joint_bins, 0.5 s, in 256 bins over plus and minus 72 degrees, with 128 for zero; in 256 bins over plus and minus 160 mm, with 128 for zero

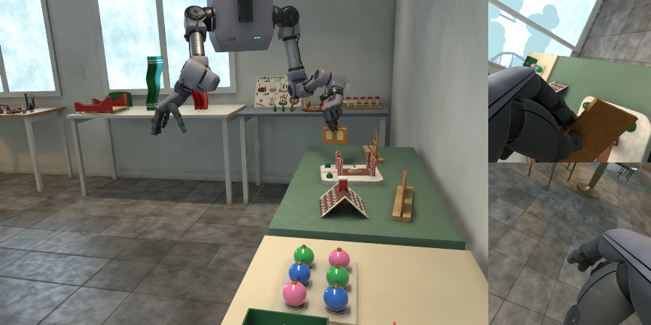R joints 40 5 57 -28 -106 119, 571 -423 1040, 17 -2 -99, -57 -82 -9, 96, tips 15 -12 123, 26 105 124, 5 106 125, -16 106 122, -40 102 103. L joints -1 8 109 30 -67 -58, 496 252 976, 34 14 -93, -59 80 -10, 0, tips 15 -39 124, 21 -53 125, 5 -53 125, -12 -43 55, -28 -40 51. Torso joints 703. Base. Camera 2006 -517 1299, -94 23 -26, 26 97 -5

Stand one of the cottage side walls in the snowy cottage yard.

128 128 128 128 128 128 255 128 128 128 128 128 128 128 128 128 128 128 128 128 128 128 163 110 80 84 148 160 1 128 128 128 128 128 128 128 128 128 128 128 128 128 128 128 128 128 128 128
